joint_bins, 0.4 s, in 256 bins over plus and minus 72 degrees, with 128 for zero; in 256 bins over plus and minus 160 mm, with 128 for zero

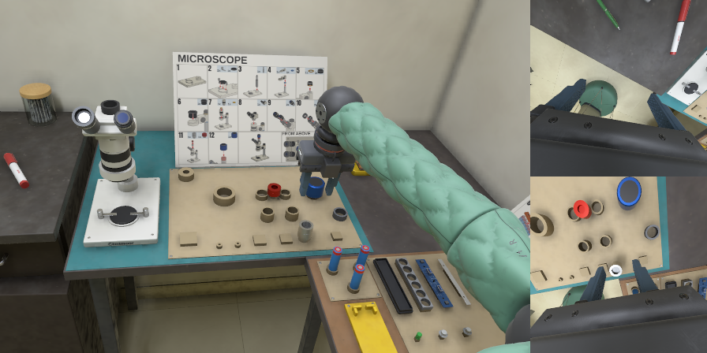R joints 94 61 -93 89 91 -83 14, 859 -496 121, 13 4 -99, 24 -97 -1, 48. L joints 91 53 -72 116 -81 106 -86, 671 236 256, 0 0 -100, 50 -87 0, 110. Torso joints 558. Camera 117 -381 680, 81 0 -59, 7 -99 10

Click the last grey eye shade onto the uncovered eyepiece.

123 118 126 100 130 123 109 111 128 128 128 128 128 128 128 255 127
